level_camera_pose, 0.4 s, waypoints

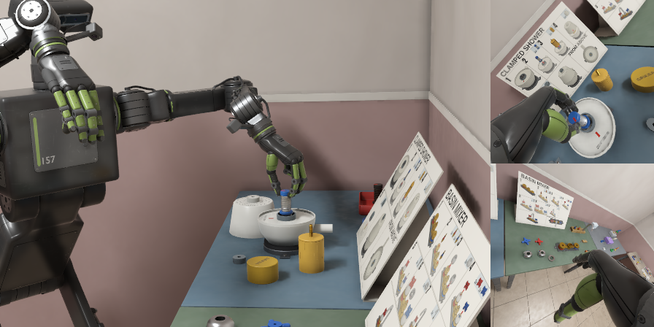R -298 210 1265, 0 100 0, 63 0 -78, 96, tips 15 -12 123, 21 106 124, 4 106 125, -13 107 122, -28 104 102. L 80 443 1682, 0 100 0, -88 0 47, 16, tips 15 -32 124, 23 -64 125, 5 -62 125, -10 -42 57, -22 -41 52. Base. Camera 586, -1 22 98, 100 4 0
R426553566500600500563500422096t500500500i500500500m500500500r500500500l500500500 L520611670500600500412500547016t500500500i500500500m500500500r500500500l500500500 B500500500

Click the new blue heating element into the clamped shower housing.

R425553566500600500563500422096 L520614670500600501411500546002t504467485i498516494m500517492r500499499l500500498
